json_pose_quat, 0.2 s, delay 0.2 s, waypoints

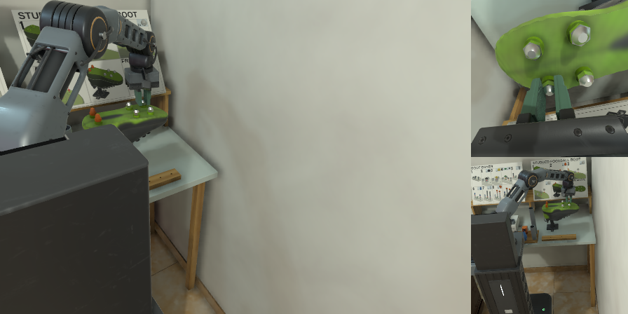R 444 -432 214, -1 0 -100, 16 99 0, 16. Base. Camera -442 12 689, 57 -60 -57, -65 -75 14
{"arm": {"position": [0.444, -0.432, 0.214], "rotation": [0.004, -0.082, -0.997, -0.001], "gripper": 0.016}, "base": [0.000, 0.000, 0.000]}

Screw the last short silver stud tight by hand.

{"arm": {"position": [0.443, -0.432, 0.213], "rotation": [0.004, -0.292, -0.956, 0.000], "gripper": 0.024}, "base": [0.000, 0.000, -0.001]}
